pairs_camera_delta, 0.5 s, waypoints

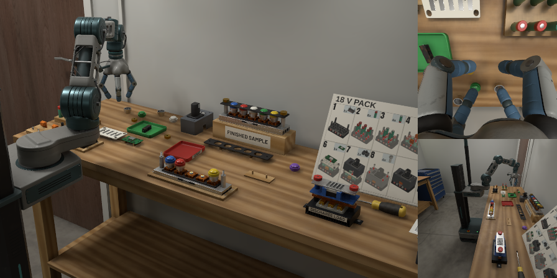R -380 -187 2322, 0 92 39, -18 -38 91, 61, tips 0 -40 158, 39 0 157, 0 40 158, -40 0 157. Base. Camera 875, 0 -92 -40

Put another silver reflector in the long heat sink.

position x=+13 y=-11 z=+111 rotation rx=+0.6 ry=+0.1 rz=-0.3 grip=-1 index index_x=+0 index_y=+0 index_z=+0 middle middle_x=+0 middle_y=+0 middle_z=+0 ring ring_x=+1 ring_y=+0 ring_z=+0 | base forward=+0 left=+0 turn_left=+0.0
